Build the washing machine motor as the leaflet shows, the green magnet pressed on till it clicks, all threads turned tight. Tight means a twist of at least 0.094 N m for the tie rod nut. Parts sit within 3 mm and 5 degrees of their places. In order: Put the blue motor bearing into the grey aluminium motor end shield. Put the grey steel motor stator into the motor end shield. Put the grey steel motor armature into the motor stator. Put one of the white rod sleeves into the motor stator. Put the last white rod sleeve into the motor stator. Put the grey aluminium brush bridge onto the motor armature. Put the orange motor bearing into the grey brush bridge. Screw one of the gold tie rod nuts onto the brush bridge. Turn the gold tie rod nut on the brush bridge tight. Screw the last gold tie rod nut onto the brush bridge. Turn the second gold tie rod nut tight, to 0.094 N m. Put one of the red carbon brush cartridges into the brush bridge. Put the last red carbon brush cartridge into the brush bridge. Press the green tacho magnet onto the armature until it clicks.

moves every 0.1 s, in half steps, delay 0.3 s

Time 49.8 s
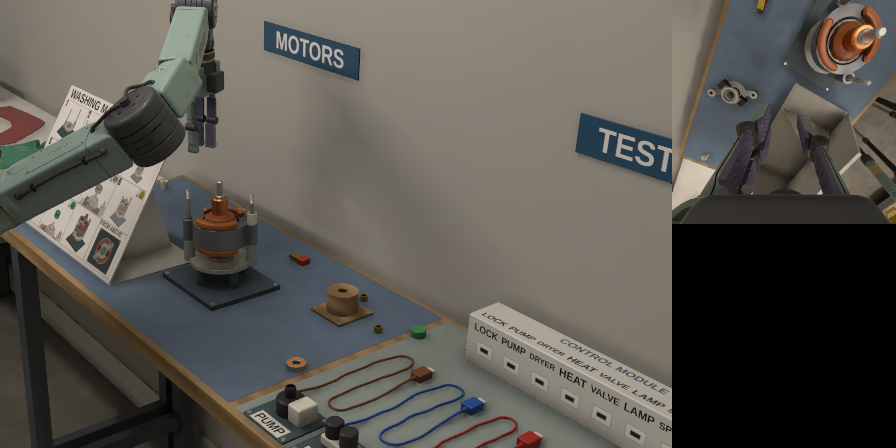C522 R436639686500600500464500407032e428607601

R500502504
R496506516
R494516537
R491526561501500503500
R483538584
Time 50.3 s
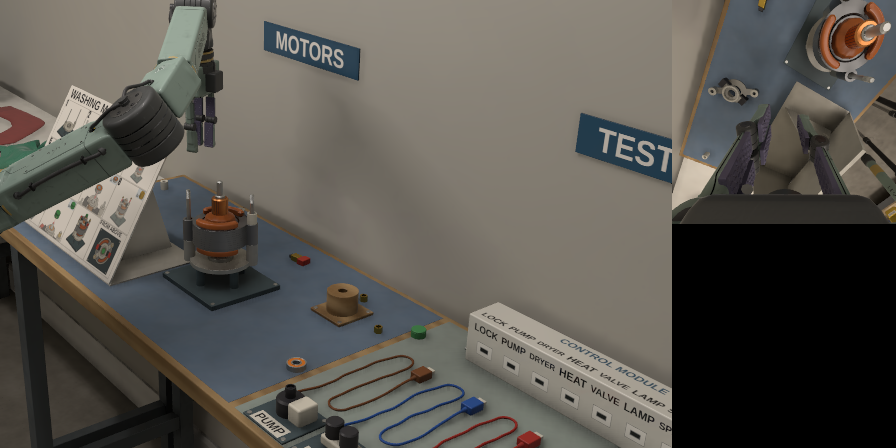C522 R436639688500600500464500407032e428607602

R474546600501500503500
R465552608
R455558614
R450560612
R448556603501500498500e486512595
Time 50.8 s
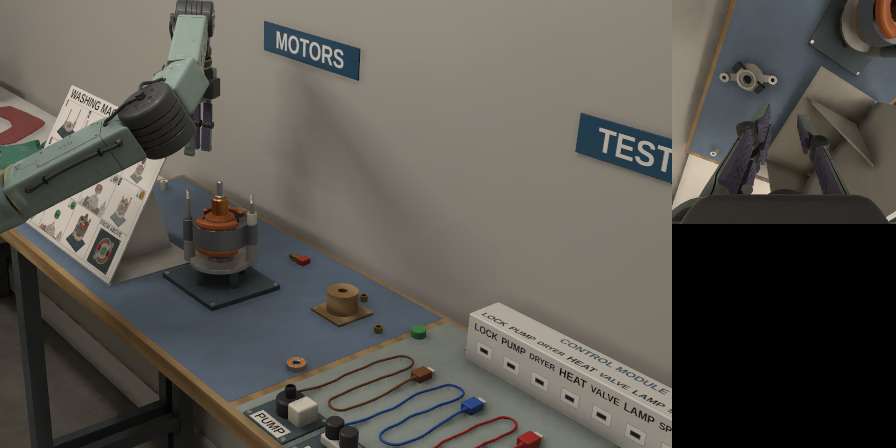C522 R430649709498600500464499407032e430610621

R449550588e482508581
R455542571502500496500e481508569
R467532550502500496500e486508547
R481518528
R492506511
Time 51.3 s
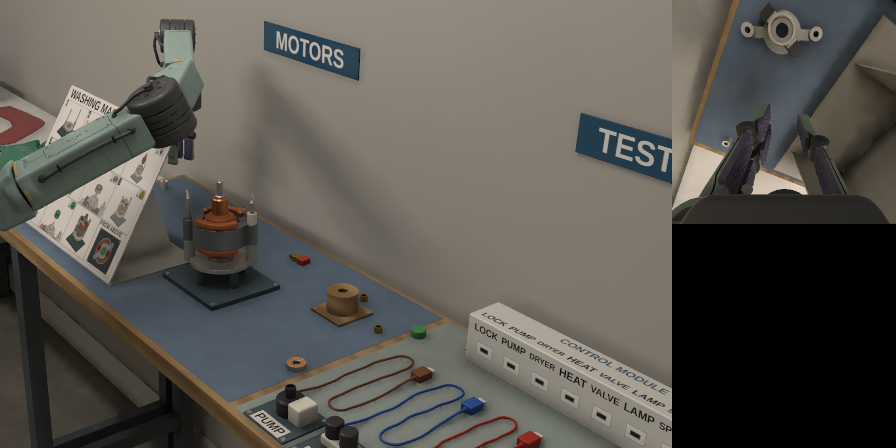C522 R418662732499600499464499407032e427613641

hold
hold
hold
R500500500500500500506
hold
hold
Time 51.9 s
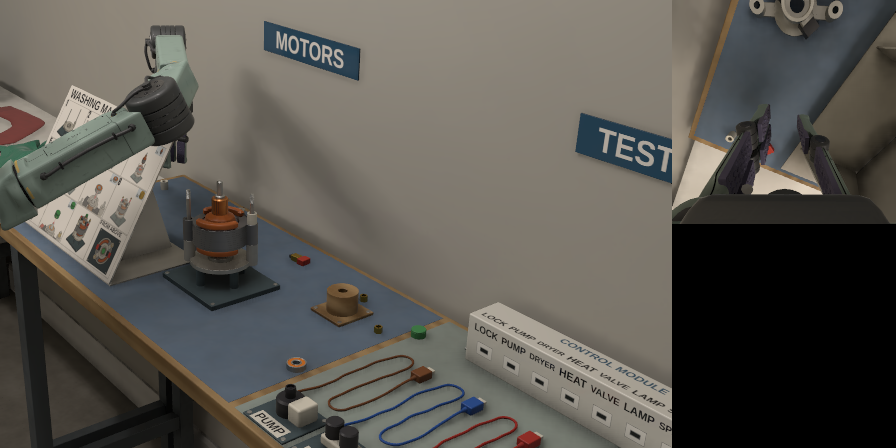C522 R414665737500600500464500407032e425615648

hold
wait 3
R497508510499500502500
R492520523496500503500e487500529
R487532541494500506500e476498546
R482540556494500506500e466502564
